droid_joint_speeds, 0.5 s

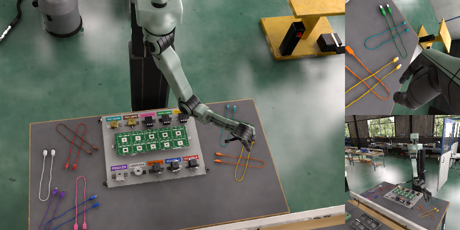R joints -42 30 87 30 -107 -124, 474 469 992, 40 35 -85, -91 26 -32, 12, tips 20 34 149, 21 78 150, 8 53 90, -14 48 80. Torso joints 729. Base. Camera 1189 -189 2754, -47 13 -87, 13 99 8

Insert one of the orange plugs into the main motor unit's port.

[0.32, -0.40, 0.28, 0.30, -0.13, 0.02, 0.89, 0.000, 0.000, 0.000, 0.000, 0.000, 0.000, 0.000, 0.000, 0.000, 0.000, 0.000, 0.000, 0.000, 0.000, 0.000, 0.000]
